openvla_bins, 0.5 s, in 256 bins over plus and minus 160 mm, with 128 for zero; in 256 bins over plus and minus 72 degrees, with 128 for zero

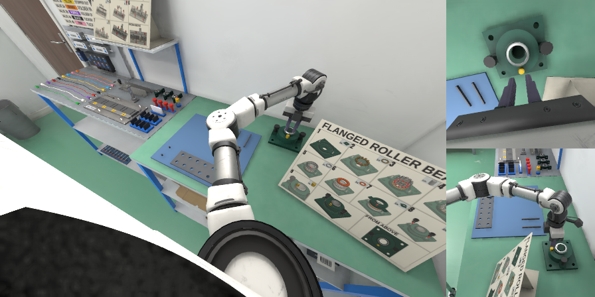R 314 -92 692, 0 64 77, 89 34 -29, 21. Base. Head 26 50. Camera 1431, 0 -64 -77

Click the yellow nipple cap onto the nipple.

85 106 99 128 128 128 139 128 128 128 128 128
